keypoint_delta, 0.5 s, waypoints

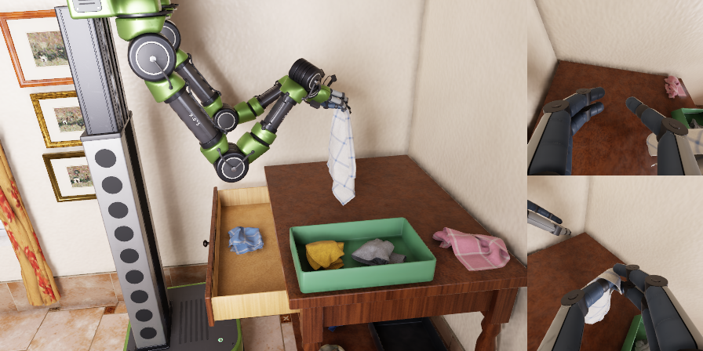R 245 385 1309, 79 48 37, 59 -43 -68, 0, tips 0 -4 145, 12 6 148, -12 0 146. L 301 466 1521, 80 59 -13, -3 -18 -98, 30, tips 0 24 146, 12 -23 147, -12 -23 146. Base. Camera 1542, -2 43 90, 100 5 0

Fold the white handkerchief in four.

R506489501499499499499499499t500531479i500472484m500477486 L461523519508460468527460475t500501500i500499500m500500500 B500500500
